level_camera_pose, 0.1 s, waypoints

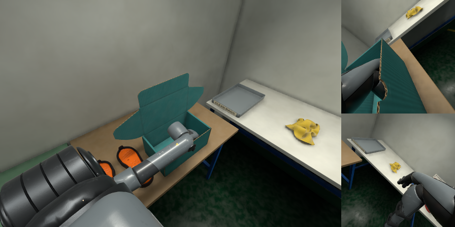R 497 376 157, 0 100 0, 67 0 74, 96, tips 17 -13 122, 29 106 123, 6 107 125, -18 107 121. L 114 677 480, -1 100 0, -70 0 -71, 37, tips 17 -18 124, 26 -72 125, 6 -72 124, -15 -72 121. Base. Head 42 42. Camera 724, 0 67 74, 100 0 0
R624594289500600500567500574096t500500500i500500500m500500500r500500500 L529669370499600500430500429037t500500500i500500500m500500500r500500500 B500500500 E500500

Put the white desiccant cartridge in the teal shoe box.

L529672370500600500430500429023t501486498i500508498m500506499r500501500 B500500501 E499500
